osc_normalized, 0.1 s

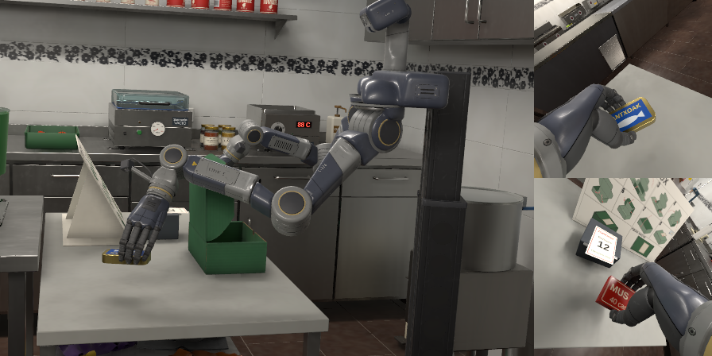R 552 -248 106, -1 0 -100, 100 9 -1, 54, tips 16 11 124, 21 80 125, 4 80 126, -12 80 122, -27 77 109. L 625 422 94, 26 -1 -97, -5 -100 0, 53, tips 16 -12 124, 21 -80 126, 4 -80 125, -13 -79 121, -28 -76 109. Base. Camera 182 2044 544, 9 -98 -16, -99 -9 5

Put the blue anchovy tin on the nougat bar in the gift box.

[-0.007, -0.003, 0.004, 0.000, 0.000, 0.000, 0.19, 0.000, 0.000, 0.000, 0.000, 0.000, 0.000, 0.000, 0.000, 0.000, 0.000, 0.000, 0.000, 0.000, 0.000, 0.000, -0.007, 0.000, 0.003, 0.000, 0.000, 0.000, 0.20, 0.000, 0.000, 0.000, 0.000, 0.000, 0.000, 0.000, 0.000, 0.000, 0.000, 0.000, 0.000, 0.000, 0.000, 0.000, 0.000, 0.000, 0.000]
